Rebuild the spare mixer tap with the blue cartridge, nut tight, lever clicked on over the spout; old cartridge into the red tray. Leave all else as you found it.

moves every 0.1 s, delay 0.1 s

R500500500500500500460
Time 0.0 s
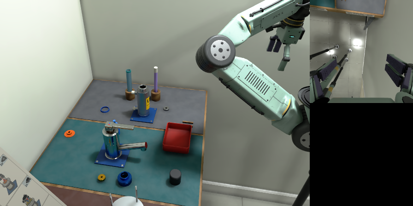C537 R613622473494600508511493599120e543592426

R495500498500500500460
R487501494500500501460
R475501489500500502460
R464502484500501503460
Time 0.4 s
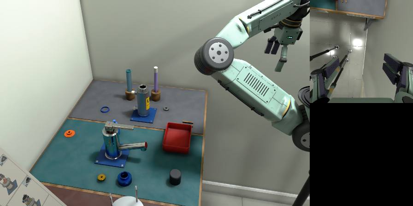C537 R609623472493599508511493599107e542593424

R456502480499501503460e484512458
R451502477499501504460e490501439
R449501476499500504463e495499434
R449502476499500504500e501499435
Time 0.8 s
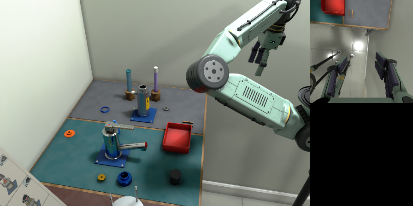C537 R593623465489599508512494599075e535598407

R448503477499501504500e506499435
R448502477500501505500e511499439
R448502476500501505500e512504446
R448502476500500505500e515503450
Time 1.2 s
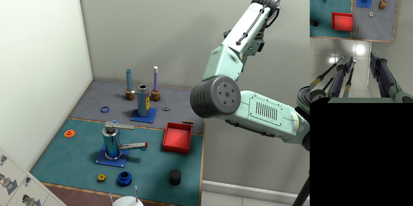C537 R568624455483598508514495599048e536598381

R449502477499500504500e518500455
R449501477499501504500e517502461
R449502477500501504500e518502465
R449502478500501505500e517502470
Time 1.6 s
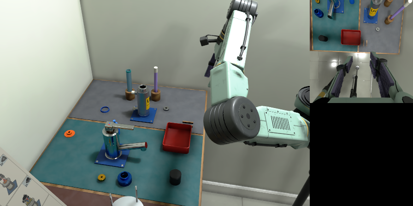C537 R546625446478597507515496599048e542600361

R449502477499500505500e511507478
R448502477499500505500e505514483
R448502478500501504500e509507483
R447502478500501504500e512500484
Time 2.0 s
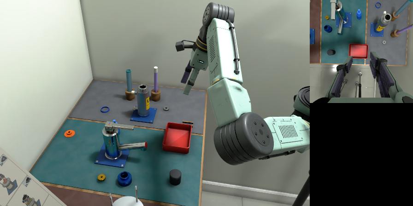C537 R527626438473596507515497599048e546603351

R448501477500501505500e509501488
R448502477500501505500e502508493
R447503477500500505500e499511495
R448503478499500505500e497510498
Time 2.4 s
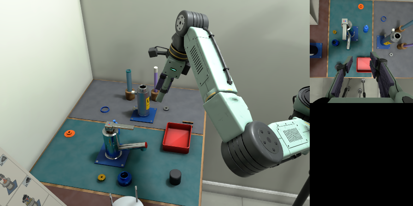C537 R505627429469595508517498598048e549605345

R448504479499501505500e496510499
R449506480500501505500e495509501
R451511481500500504500
R456516485500500504500
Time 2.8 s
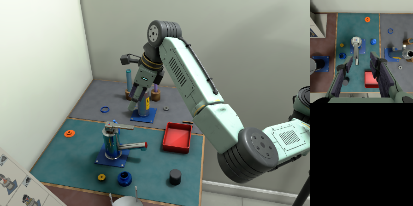C537 R483629420463593507518499598048e548609345

R467518492
R481518498
R492512502
R498506502
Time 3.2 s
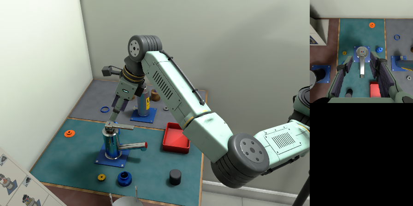C537 R469636416461592507518500598048e545614346

hold
R500500501
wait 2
R496507501500500500494
R492515502
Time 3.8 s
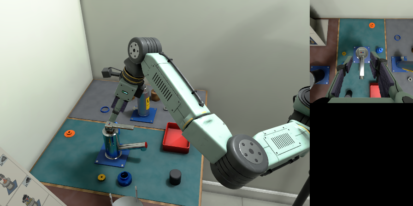C537 R468637416460591507518500598048e545615346

R488524504e496509502
R487527504e496510502
R490524503
R494518501
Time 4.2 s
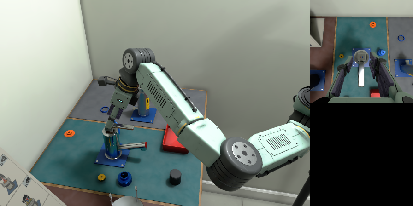C537 R464645417460592507518500598045e543618347

R497509500
hold
hold
hold
R500500500500501500460
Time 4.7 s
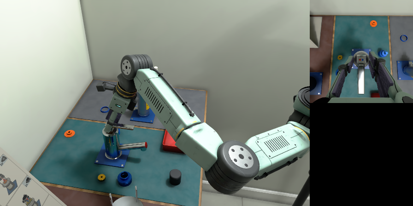C537 R462651418460591507518500598042e542621347

R500500500500501500460
R500500500500500500460
hold
hold
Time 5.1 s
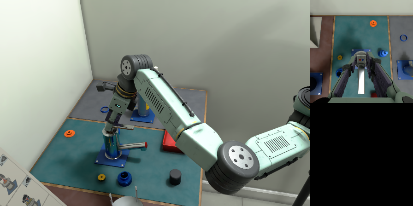C537 R462651418460591508519500598026e542621347

hold
hold
R500499500
R500493500
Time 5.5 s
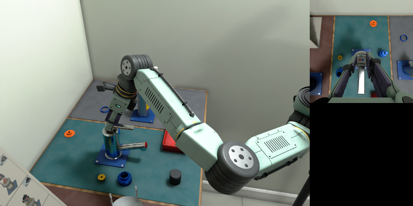C537 R462651418460591508519500598026e542621347

R500486500
R501479500
R501480502
R503483506500500502500
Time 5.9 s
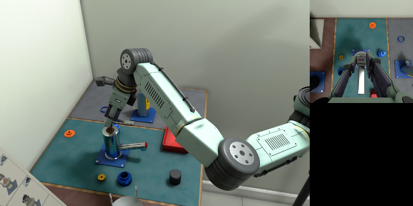C537 R462645418460591508519500598025e542619348

R507491512500500503500e501493501
R512508521501500504500e501501498
R515525527501500505500e499511497
R515536528501500506500e498517497
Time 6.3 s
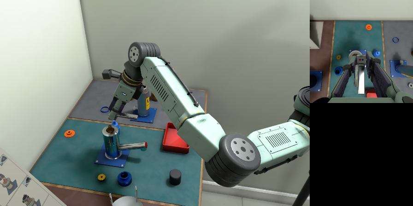C537 R465643423457590508519500598025e542617348

R515539528501500505500e497517499
R516541527501500505500
R515542525501500505500
R512542522501500504500
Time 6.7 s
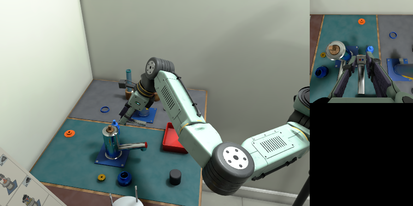C537 R473661435449585509518501598025e541624348

R510542519501500503500
R507538513
R505532507500500501500e498513501
R502522503
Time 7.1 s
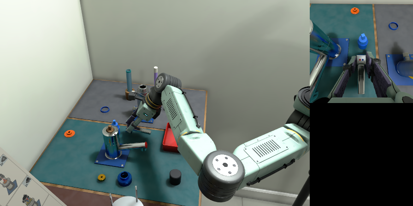C537 R477676442445583510518500598025e538633350

R501515501
R500507499
R500503499
R500500500
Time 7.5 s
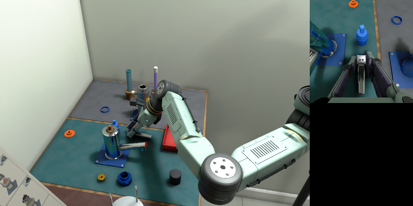C537 R477683442445583510518500598025e538636350

hold
R500499500500500500540
R500499500500500500540
R500500500500501500540
R500500500500500500540
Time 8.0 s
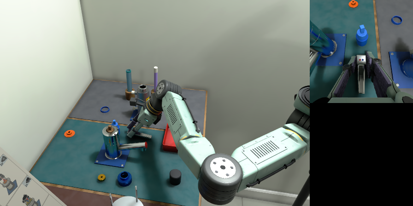C537 R477683442445583510518500598027e538636350

R500499500500500500535
R500492500
R500482499
R498470496
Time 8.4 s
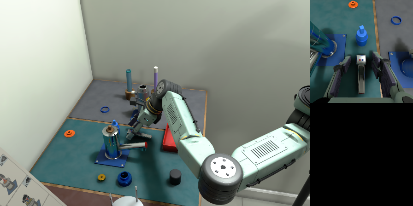C537 R477682442445583510519500598057e538636350

R496460493
R494454488500500499500
R491451484500500498500e506476496
R488450480500500497500e507475496
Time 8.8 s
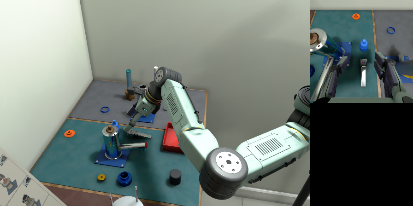C537 R476666440445583510519500598071e539629349

R487452476499500497500e507476497
R484459470499500496500e507482496
R480470465499500496500e506488496
R479493465500500496500e505501493
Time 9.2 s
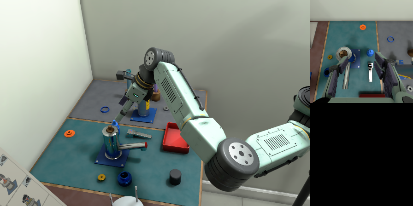C537 R470647430449586510519500598071e542619347

R483517470500500497500e504511491
R489534481
R496539492
R500533500499500500500
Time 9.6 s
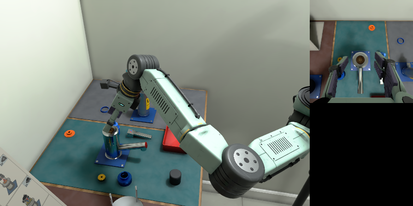C537 R463648418454588509519500598071e544622344

R500524501
R500512501
hold
hold
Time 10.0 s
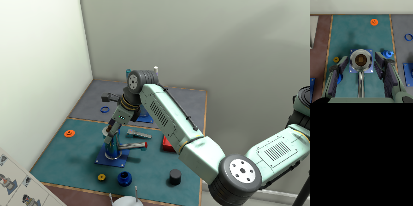C537 R462661418454588509519500598071e544628343

R501500499500500500460
R501500499500500500460
R500500499500500500460
R500499500500499500460
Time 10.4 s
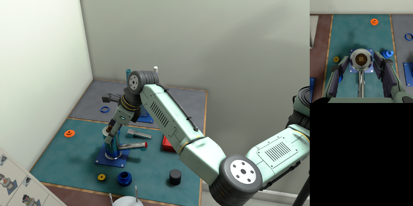C537 R462661418454588509519500598061e544628342

R500500500500499500460
R500499500500500500490
R500492500500501500490
R500483500500500500490e500489502
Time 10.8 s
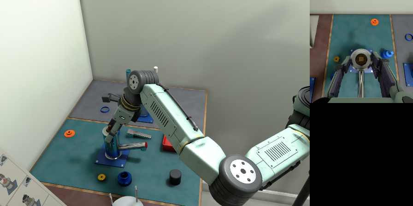C537 R462660418454588509519500598054e544628342

R500472500e500482504
R500463500e499480506
R498458502500499500500e497478510
R493459507500498500500e494476516
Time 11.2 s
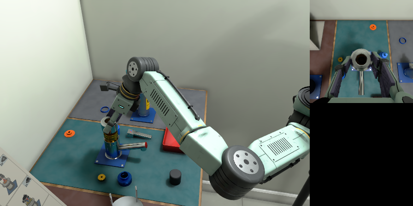C537 R462650417453588509519500598053e544622344

R481469517500493500500e485478530
R471485526500489500500e478483542
R467508530500487500500
R469526528500488501500
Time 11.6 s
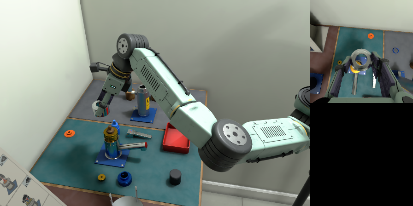C537 R454637426454589503507500600053e539613356

R474539523500490502500
R478546520500492501500
R481548516500493501500e488520520
R483549515500494501500e490521518
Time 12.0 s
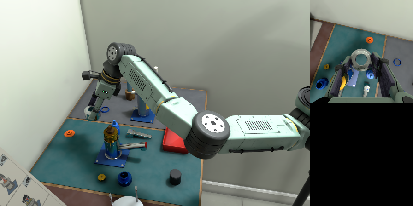C537 R444653436454589497494500600053e531619370

R485549514500494501500e491521518
R487548512500495500500
R491544509500496500500
R495536505
